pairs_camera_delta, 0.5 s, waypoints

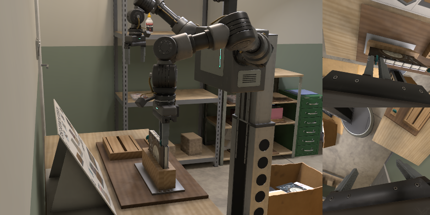R -125 -226 1922, -2 97 24, -54 19 -82, 110. L 9 104 1275, -1 97 24, -28 -23 93, 14. Base. Camera 578, 1 -97 -24

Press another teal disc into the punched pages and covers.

R: position x=+0 y=+0 z=+0 | L: position x=+0 y=-33 z=-2 grip=+3 | base forward=+0 left=+0 turn_left=+0.0
